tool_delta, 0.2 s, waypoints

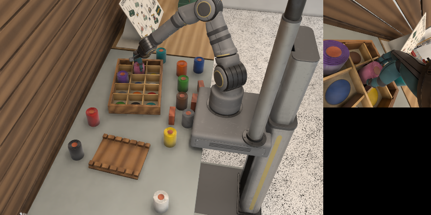R -110 1005 1275, -1 100 0, -38 0 92, 45, tips 11 9 104, 18 67 105, 3 67 105. Base. Camera 1878, 0 71 70, 100 0 0

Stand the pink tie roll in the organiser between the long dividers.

R500500503500500500485t502518498i500490499m500493499 B500500500
